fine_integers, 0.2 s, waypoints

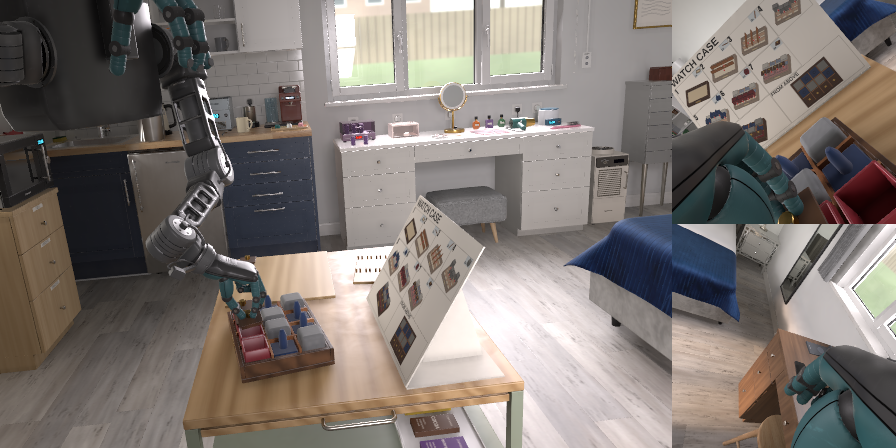R 598 -448 606, 0 0 -100, 100 0 0, 96, tips 15 -12 123, 21 106 124, 4 106 125, -13 107 122. L 393 -57 107, 4 18 -98, -79 -60 -14, 8, tips 15 -32 124, 24 -53 125, 7 -56 126, -10 -42 59. Base. Camera 1032 -936 590, -42 87 -28, 91 41 -7
59805,-44800,60648,-22185,-22221,1,9600,1497,-1203,12307,2111,10564,12424,396,10632,12533,-1253,10668,12163,39295,-5732,10743,-26541,13101,601,793,1543,-3186,12450,2416,-5336,12544,657,-5623,12584,-975,-4214,5861,0,0,0

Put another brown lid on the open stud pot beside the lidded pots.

59788,-44778,60645,-22176,-22216,-8,9600,1492,-1200,12307,2112,10562,12425,393,10631,12533,-1256,10666,12164,39307,-5770,10251,-26508,13183,580,0,1554,-3809,12269,2342,-5154,12453,583,-5107,12356,-973,-4224,5843,-14,-15,2
